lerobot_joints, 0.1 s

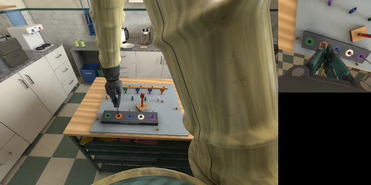R joints 154 -13 8 121 15 -33 25, 610 -91 148, -1 0 -100, -42 -91 0, 5. Torso joints 679. Base. Head -23 41. Camera 128 -33 635, 70 -29 -66, -38 -92 0
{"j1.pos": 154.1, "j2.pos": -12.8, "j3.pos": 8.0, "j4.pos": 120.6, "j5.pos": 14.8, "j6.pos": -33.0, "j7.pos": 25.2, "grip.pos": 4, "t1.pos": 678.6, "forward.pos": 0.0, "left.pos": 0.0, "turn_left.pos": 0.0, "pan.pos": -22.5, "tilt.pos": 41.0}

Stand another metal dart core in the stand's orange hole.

{"j1.pos": 152.9, "j2.pos": -12.9, "j3.pos": 8.0, "j4.pos": 120.6, "j5.pos": 14.9, "j6.pos": -31.8, "j7.pos": 25.2, "grip.pos": 0, "t1.pos": 678.6, "forward.pos": 0.1, "left.pos": 0.0, "turn_left.pos": 0.0, "pan.pos": -22.5, "tilt.pos": 41.1}
